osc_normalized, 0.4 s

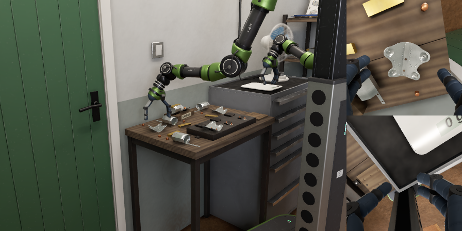R 409 -196 188, 0 0 -100, -28 -96 0, 39, tips 0 -29 145, 12 28 146, -12 28 146. L 530 505 79, 0 -1 -100, 21 98 -1, 105, tips 0 62 145, 12 -60 146, -12 -61 146. Base. Camera -891 1354 558, 80 -53 -28, -56 -83 -2

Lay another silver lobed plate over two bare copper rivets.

[-0.001, 0.002, 0.001, 0.000, 0.000, 0.000, 0.38, 0.000, 0.000, 0.000, 0.000, 0.000, 0.000, 0.000, 0.000, 0.000, 0.008, 0.011, -0.108, 0.003, -0.001, -0.028, -0.68, 0.000, 0.000, 0.000, 0.000, 0.000, 0.000, 0.000, 0.000, 0.000, 0.000, 0.000, 0.000]
